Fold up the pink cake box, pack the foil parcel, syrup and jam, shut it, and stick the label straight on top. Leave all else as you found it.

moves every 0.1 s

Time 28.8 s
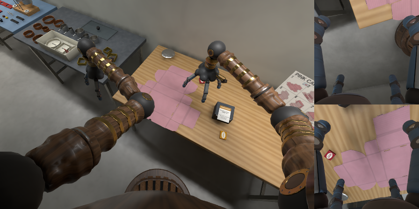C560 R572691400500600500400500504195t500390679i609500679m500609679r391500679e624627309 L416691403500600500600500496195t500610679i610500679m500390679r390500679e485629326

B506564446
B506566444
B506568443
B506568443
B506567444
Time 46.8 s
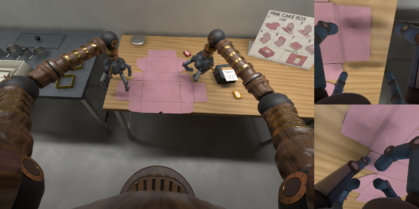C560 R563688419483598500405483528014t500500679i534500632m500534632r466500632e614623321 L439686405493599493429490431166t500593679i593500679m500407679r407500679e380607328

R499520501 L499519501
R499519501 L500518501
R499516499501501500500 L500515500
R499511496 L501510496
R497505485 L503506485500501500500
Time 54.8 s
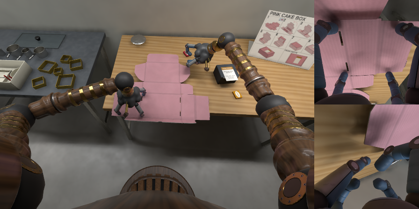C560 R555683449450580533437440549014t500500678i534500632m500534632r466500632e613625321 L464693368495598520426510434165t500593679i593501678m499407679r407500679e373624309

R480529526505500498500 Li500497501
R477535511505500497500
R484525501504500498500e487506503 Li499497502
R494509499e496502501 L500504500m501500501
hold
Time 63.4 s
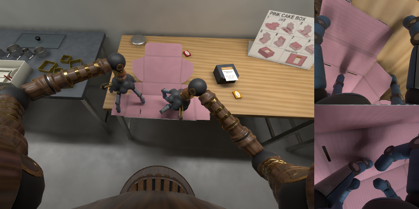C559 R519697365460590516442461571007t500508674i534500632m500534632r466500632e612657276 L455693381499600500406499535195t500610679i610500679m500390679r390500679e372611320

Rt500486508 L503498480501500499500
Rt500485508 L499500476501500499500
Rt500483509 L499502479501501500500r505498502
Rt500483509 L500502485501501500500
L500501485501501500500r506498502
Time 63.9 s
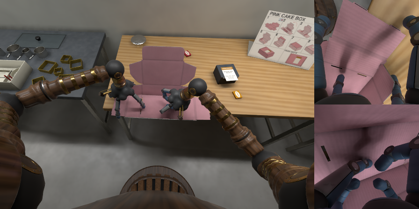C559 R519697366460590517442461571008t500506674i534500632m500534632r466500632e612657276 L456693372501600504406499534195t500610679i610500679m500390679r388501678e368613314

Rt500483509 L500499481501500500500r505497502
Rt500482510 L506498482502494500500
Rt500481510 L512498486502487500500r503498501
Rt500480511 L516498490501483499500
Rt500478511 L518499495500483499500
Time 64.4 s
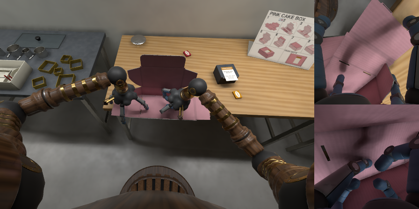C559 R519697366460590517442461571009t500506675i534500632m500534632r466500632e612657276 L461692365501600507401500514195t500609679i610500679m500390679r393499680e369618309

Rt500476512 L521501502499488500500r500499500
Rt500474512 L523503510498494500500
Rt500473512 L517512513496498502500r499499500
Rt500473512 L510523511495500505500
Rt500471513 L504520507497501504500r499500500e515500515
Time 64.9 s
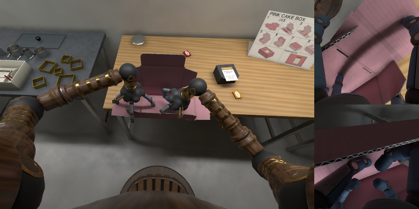C559 R519697366460590517442461571010t500504676i534500632m500534632r466500632e612657276 L469696370499600502400498505195t500609679i611501678m502389678r391499679e379623317

Rt500472512 L501515501i498499501
Rt500471512
Rt500471513 Lm497503502
R500506498t500470513 Lt500499501i497499501m497504502r501500500
R500492498t500469514 Li496499502m496504502
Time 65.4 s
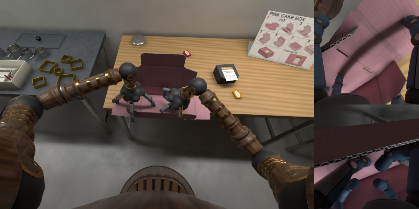C559 R519696367460590517442461571014t500501677i534500632m500534632r466500632e612656277 L469696371500600501400500506195t500611678i611500678m502388678r390500679e379622319

R501475498500500500500t500474512i501499501 Lm496504502r501500500
R507463497501500498500t500474509i501500500 Lm496505502
R515456496501499495500t500501500 Lt500498501i497499501m495505503r501500501
R526461494501497493500t500520493e522479518
R537471494500495492500t500524491e527478511
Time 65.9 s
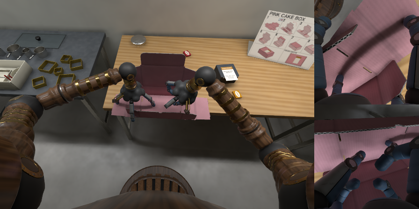C559 R528676365467593518437464569026t500489684i535500632m500534632r466500632e618651284 L469696371500600501400500506195t500611678i608500680m502389679r390500679e379622318

R546483496499494492500t500517493e528480503 L501514500500500505500t500497501i499499500m494506502
R549493496498493492500e528481496 Li500499500
R551499497498493492500e529481492 L500514500
R551501497499492492500t500501499 Lt500496502i501499500m493506502r502499501
R548504498498490492500
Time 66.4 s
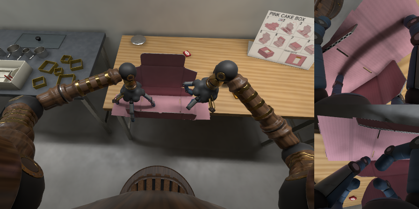C559 R555674363478597513423475559014t500500679i535500632m500534632r466500632e633641280 L469696371500600501400500506195t500611678i609500679m502389678r390501679e379622318

R543507499498487492500
R536510501498485492500 Lt500496502m492507503
R530512502498484492500 Lr503499500
R524513502498484493500 Lt500495501m492508503
R520513502498484494500 Lt500495501m492508503
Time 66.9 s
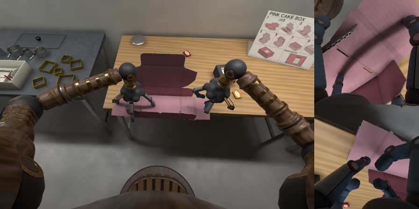C559 R571680363488599506408487537014t500500679i535500632m500534632r466500632e643631280 L469696371500600500400500506195t500611679i610500679m501389678r392501679e379622318

R518514502498484494500 Lm492508503r500498500
R518514503498484494500 Lm491509503r499498500
R518515503498484494500 Lt500494502i499500500
R517514503499484494500 Li500501500
R511509501499489496500
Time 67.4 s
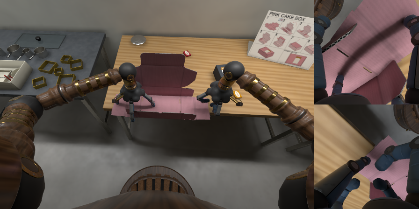C559 R582689365499600500400499505014t500500679i535500632m500534632r466500632e648623283 L469696370500600500400500506195t500611678i610500679m501389678r391500679e379622318

Lt500493503m491510504r500499501
R500500500
Lm490510504
Lm490511504
Lt500492503i499499501r502498501
Lr503498501
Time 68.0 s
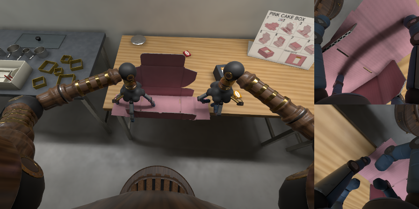C559 R583689365500600500400500504014t500500679i535500632m500534632r466500632e648622284 L469696370500600501400500506195t500611679i611500679m501389679r389500679e379622318

R499500501
Lm490512504
R499500500 Lt500491503i498500500
hold
hold
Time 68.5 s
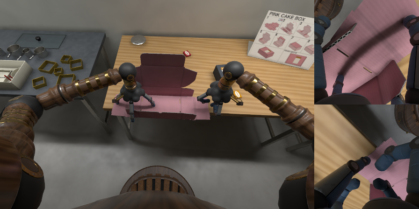C559 R583689365500600500400500504014t500500679i535500632m500534632r466500632e648622284 L469696370500600500400500506195t500611679i609500679m501389679r390500679e379622318

Lm489513504
hold
Rt500497502i500500503m500501503r499500503 Lr501499500
Rt500475509i508500520m500508520r492500520 Lt500490503m489514504
Rt500437512i533500542m500534542r467500542 Lr501499500
Rt500412503i562500542m500562542r438500542
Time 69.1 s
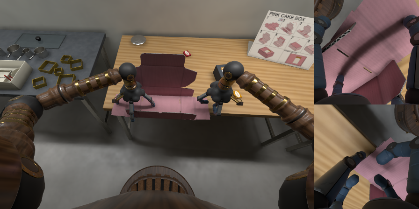C559 R583689365500600500400500504053t500472689i545500655m500544655r456500655e648622284 L469696370500600500400500506195t500611679i609500679m500389678r391500679e379622318

Rt500419491i560500525m500560525r440500525
Lm489515504
Rt500480492i519500498m500519498r481500498 Lt500489503i501500500r500499500
Rt500494497 Lm489516504
Rt500497499
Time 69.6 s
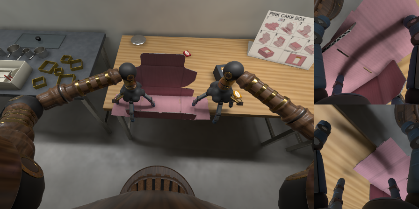C559 R583689365500600500400500504195t500391680i607500680m500606680r394500680e648622284 L469696370500600500400500507195t500611678i610500679m500389678r391500679e379622318

hold
Rt500501500 Li499500501m489517505
R493501500i499500500m500499500r501500500 Lt500488504
R475502501t500502500 Li498500501
R460502501i498500501m500498501r502500501e484507523 Lm490518506
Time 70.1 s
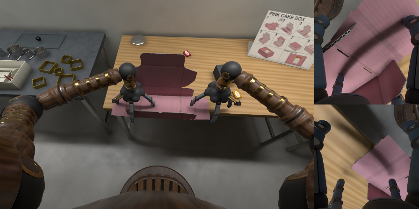C559 R580689365500600500400500504195t500391679i609500679m500608679r391500679e646624287 L468696371500600500400500507195t500611678i611500679m500389678r390500679e379622318

R455502501t500505502i492500503m500492503r508500503e481507525 Lr500498501
R455503501t500501500i499500500m500499500r501500500e478508525 Lt500488504i498500500
R455503501t500505501i492500502m500492502r508500502 Lm490519506
R462502501t500498498i504500498m500504498r497500498 Lt500488504
R480501501501500502500t500503499i498500498m500498498r502500498 Lr503498501
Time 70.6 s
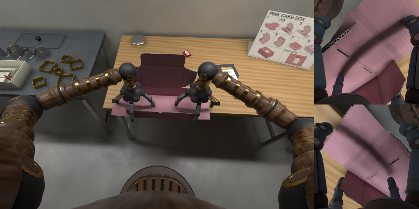C559 R555690366500600500400500504187t500395680i603500681m500602681r398500681e634628300 L469696370500600500400500507195t500610679i609500679m500389678r389500679e379622318

R495500500t500508499i494500498m500494498r506500498 Lt500487504m490520506
R501500499500500503500t500512500i490500499m500490499r510500499 Lr503499501
R500500500500500503500t500510500i489500500m500489500r512500500 Li500499500
R500500500500500503500t500507500i488500500m500488500r512500500 Lm490521506
R500499500500500502500t500505500i488500500m500488500r513500500
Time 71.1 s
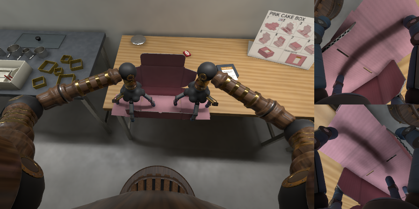C559 R553690366496600500400496504165t500407679i592500679m500592679r408500679e634629298 L469696370500600500400500507195t500610679i609500679m500389678r390500679e379622318

R500499500500500502500t500505500i488500500m500488500r498500500
R500499500500500502500t500506500i501500500m500488500 Li501500500r502499500
R500500500501500503500t500508500i503500500m500488500 Lm490522506
R499500500501500503500t500509500m500488500 Lr501499500
R498500500500500503500t500509500i501500500m500488500 Lt500486505
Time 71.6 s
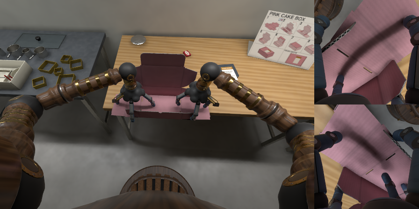C559 R552690366491600501401491504133t500419679i587500679m500572679r408500679e635630295 L469696370500600500400500507195t500610679i611500678m500389678r392500679e379622318

R498500500500500503500t500508500m500488500 Li499500501m490523507r499499500
R498500500500500503500t500506500m500488500
R498500500500500503500t500505500m500488500
R498500501500500503500t500504500m500488500 Lt500486504i498500501r500498500
R498499501500500503500t500505500m500488500 Lm490524506
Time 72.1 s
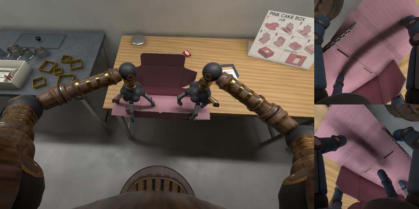C559 R551690366485599501401485504105t500429679i587500679m500553679r407499679e635631293 L469696370500600500400500507195t500610679i610500679m500389679r391500679e379622318

R498499500500500503500t500510500m500488500 Lr500498500
R498500500500500503500t500511500m500488500
R498500500500500504500t500512500m500495500
R498500500t500512500m500495500
R498500500t500513500 Lt500486503m490525506
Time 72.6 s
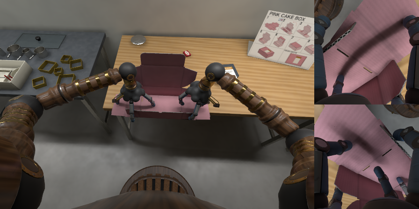C559 R550690366479598501402479504075t500445679i588500679m500540679r407499679e636633291 L469696370500600500400500507195t500610679i610500679m500389679r391500679e379622318

Rt500513500 Li499500500
Rt500513500 Lr500498500
Rt500506497i485500501m500487495r516501502 Lr500498500
Rt500513493i468500499m500473488r533501501 Lm490526506
Rt500520488i453500494m500463479r548501496
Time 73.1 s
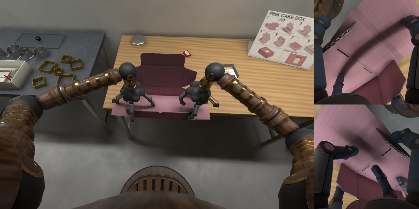C559 R549690366480598501402479504043t500463676i576500680m500526674r419500680e635633291 L469696370500600500400500507195t500610678i609500679m500389678r390500679e379622318

R500500500500500501500t500517491m500474484r539500495 Lt500485505
Rt500520493i467500490m500477489r534500490 Lm490526507
Rt500515497i479501492m500485497r522500491
Rt500513499i485501495m500488500r516500494 Lt500484505m490527507
Rt500488510i526501509m500520517r473500508
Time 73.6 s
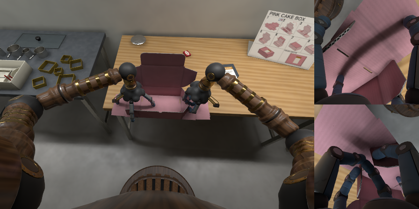C559 R549690366479598501402479504000t500484670i532499670m500498663r465500671e636633290 L469696370500600500400500507195t500610679i609500679m500389678r390500679e379622318

Rt500478508i508501510m500540514r495501510 Li500500499
Ri507501510m500538512r498501509
Ri494501504m500525504r511501503 Li501500499m491528507
Ri494501502m500510501r509501501 Li501500500r501498501
Ri494501500r508501499
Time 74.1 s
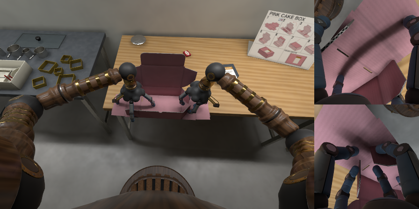C559 R550689366479598501402479504053t500463679i542500682m500536679r458500682e636633291 L469696370500600500400500507195t500610679i609500678m500389678r390500679e379622318

Ri494501499r507501498
Ri495500498r505501497 Lm490529508
Ri496500497
Ri496500497r502501497 Lt500484505i499500501
Ri497501497
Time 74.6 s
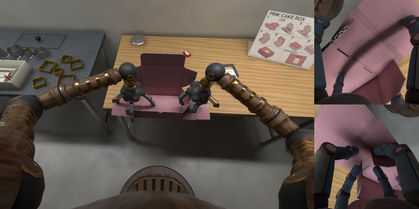C559 R550690366479598501402479504056t500462679i537500681m500538679r465500680e636633291 L469696370500600500400500507195t500610679i610500678m500390679r390500679e379622318

R497500500501500505500i498501497r500501498 Lt500483505r502499500
R494501501501500510500 Lm491529507
R493500501501500513500i500501499r499501499
R491500501501500513500r498501500
R484500501500500514500i501502500 Lm491529506
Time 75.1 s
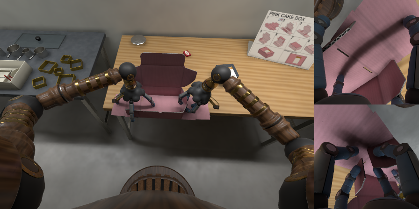C559 R547690366465593502407464504056t500462679i535499678m500538679r465499677e635638283 L469696370500600500400500507195t500610679i610500679m500390679r391500679e379622318

R475500502500500514500i502502500r498502501 Lr500499500
R469499503501500509500i502502501r497502501 Lm491529506r499499500
R466497502t500497500i506502501m500503500r494502501
R467493501500500501500i506503501r494502501e489501517 Li498500500
R471488500i506503501r494502501 Lm491529507
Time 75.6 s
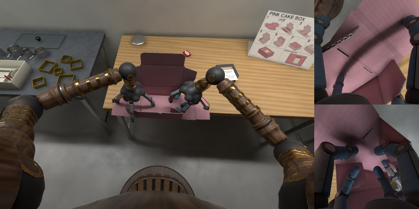C559 R530688367450586502414450504060t500460679i539499678m500539679r461500678e628643285 L469696370500600500400500507195t500610679i610500679m500390679r390500679e379622318

R488476498i505503501r495502501 Li498500501m491529507r501498501
R508464495
R525461493 Lt500484504
R535465490499502501500t500497500i504499500m500503500r497500500 Lr502498501
R541480483493510504500i501498500r499499500
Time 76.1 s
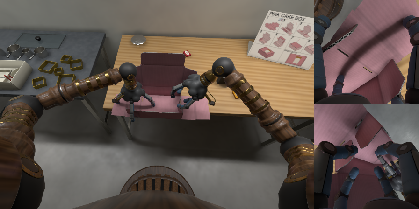C559 R533672365450587503414450504062t500459679i543502679m500541679r456501679e634639284 L469696370500600500400500507195t500610679i610500679m500390679r389500679e379622318

R544495477486520506500m500503500e512509453 Lm491530507r502499500
R543504474483524508500t500497500i502499500m500504500r499499500e506513447 Lr503499500
R542508474482524508500 Li499499500
R540514475480523508500t500495500i504500500m500505500r496499500
R538519478479523507500t500498500i502500500m500502500r498500500 Lt500485504r499499500
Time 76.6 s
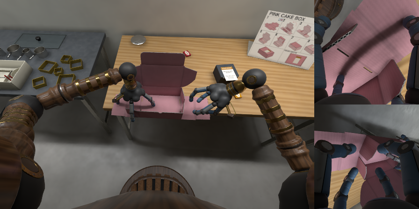C559 R558672351439579502434447553073t500454679i547500679m500546679r454500679e636646257 L469696371500600500400500507195t500609679i609500679m500390679r392500679e379622319

R537523479479522507500t500495500i505500500m500505500r494500500
R536525480479522508500t500498500i502500500m500502500r498500500
R535525480479522508500t500494500i506500500m500506500r494500500e495504468 Li500500501r500499500
R535525480478521507500t500498500i502500500m500502500r498500500e509492470
R534528480479521507500t500494500i506500500m500506500r494500500e518483472
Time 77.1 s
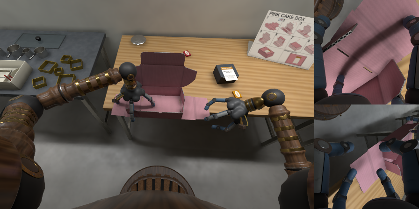C559 R577684340428569501472469591085t500447679i552500679m500552679r448500679e633648237 L469696371500600500400500507195t500610679i610500679m500390679r390500679e379622319

R531532482480520507500t500498500i502500500m500502500r498500500e523476475 Lt500486504i499500500
R518540489484516507500t500494500i507500500m500507500r493500500e524476489 Lt500486505
R503545497489510505500e522479503
R487530501495505502500e517484509 Lr500498501
R478507502e515485508 Lm492530507
